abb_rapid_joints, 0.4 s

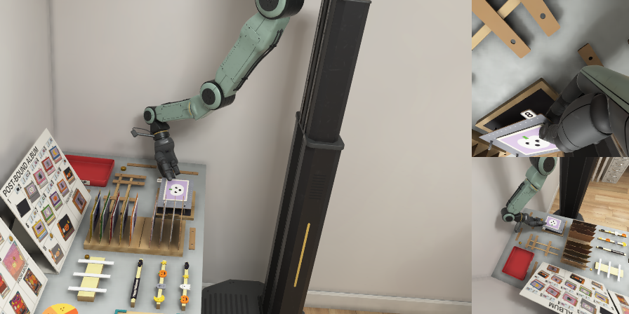R joints 40 22 42 11 -104 39, 364 -127 67, -32 92 -23, -19 -30 -93, 0, tips 20 49 148, 23 65 150, 8 54 76, -14 52 68. Torso joints 822. Base. Camera 326 1595 1071, -10 -88 -46, -99 5 12
MoveAbsJ [40.1,21.7,42.2,10.9,-104.2,39.0], vmax, fine, tool0;
g_MoveTo 0.0;
Set_thumb [20.2,48.5,148.4];
Set_index [22.9,65.5,149.9];
Set_middle [8.0,54.0,76.1];
Set_ring [-14.2,51.9,67.6];
Set_torso [822.4];
Set_base [0.0,0.0,0.0];

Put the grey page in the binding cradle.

MoveAbsJ [38.9,18.4,49.6,9.8,-105.6,41.5], vmax, fine, tool0;
Set_thumb [20.3,46.5,148.7];
Set_index [22.8,67.7,150.4];
Set_middle [7.9,54.0,76.0];
Set_base [0.3,0.0,0.0];
